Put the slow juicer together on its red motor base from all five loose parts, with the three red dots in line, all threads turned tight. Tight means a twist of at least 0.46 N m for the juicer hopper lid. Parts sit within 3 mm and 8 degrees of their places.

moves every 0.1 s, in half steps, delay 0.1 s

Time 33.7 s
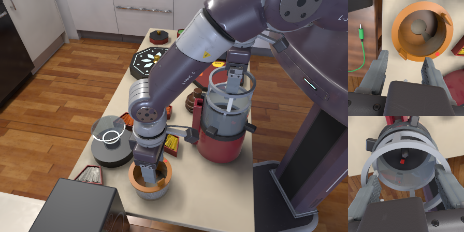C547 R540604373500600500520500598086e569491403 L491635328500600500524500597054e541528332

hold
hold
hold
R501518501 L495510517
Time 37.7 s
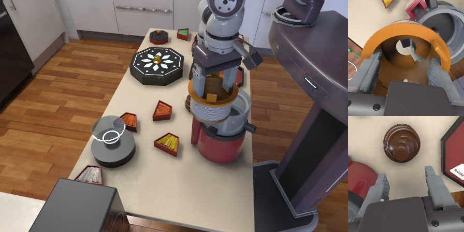C547 R529632419500600500520500598058e542506421 L527600360500600500590500544073e573491349

R503498500
hold
L503498500
L510498507
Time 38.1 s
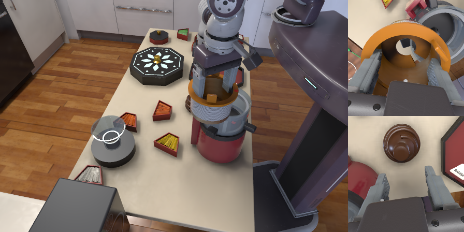C547 R529632419500600500520500598058e542506421 L527600360500600500590500544073e573491349

L534498525
L553498541501498501500
L560498548
L553500543500498500500
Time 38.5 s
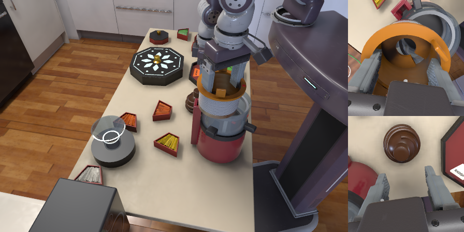C547 R529632419500600500520500598058e542506421 L535600366500600500589500545073e576489351

L538508529
L523516517
L511522508
L504522501
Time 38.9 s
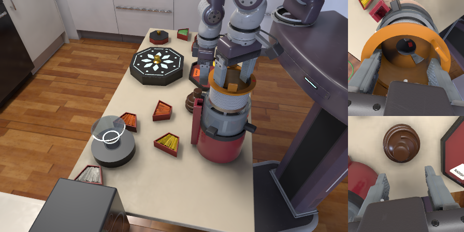C547 R529632419500600500520500598058e542506421 L541603372500600500589500545073e579489355

L503520500
L503514500
hold
hold
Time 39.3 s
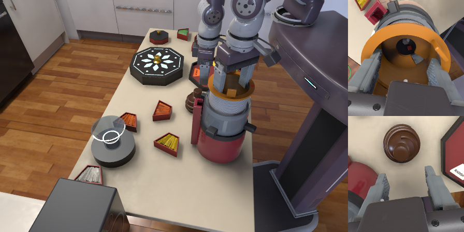C547 R529632419500600500520500598058e542506421 L541607372500600500589500545073e576491356

hold
L501516499
L501534496
L501544496
